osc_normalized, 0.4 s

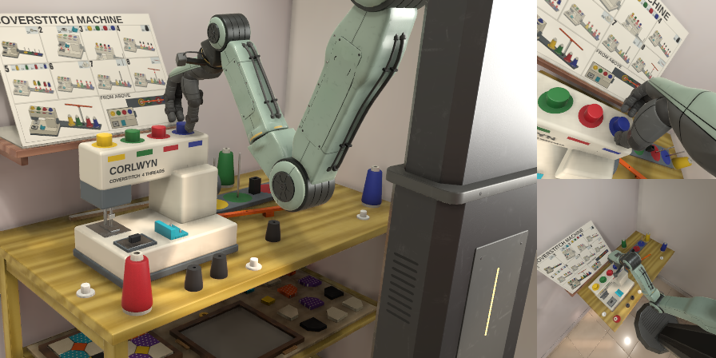R 613 48 291, 13 0 -99, 99 -4 13, 44, tips 19 25 149, 31 87 150, 8 88 150, -13 49 79. Base. Camera -598 759 615, 74 -60 -31, -61 -79 6

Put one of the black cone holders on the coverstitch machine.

[0.000, 0.000, 0.056, 0.000, 0.000, 0.000, 0.25, 0.000, 0.000, 0.000, 0.000, 0.000, 0.000, 0.000, 0.000, 0.000, 0.000, 0.000, 0.000, 0.000, 0.000, 0.000]
